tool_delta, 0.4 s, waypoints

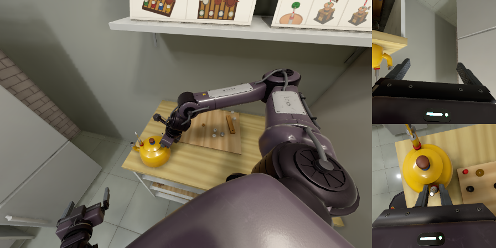R -107 525 346, -41 90 15, 34 0 94, 24. L -380 562 110, -43 47 77, -89 -9 -44, 110. Base. Head -35 48. Camera 648, 0 74 67, 100 0 0

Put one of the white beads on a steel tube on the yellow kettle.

R540506406500500501511 L500500500 B500500500 E501500
